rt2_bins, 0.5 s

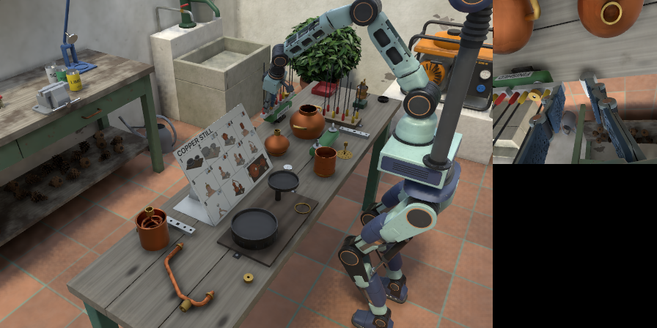R 637 -2 946, 29 -23 -93, -1 97 -24, 35. Base. Camera -184 1436 1787, 45 -69 -57, -84 -54 -2

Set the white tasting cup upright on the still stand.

0 158 137 101 123 137 136 122 128 128 128
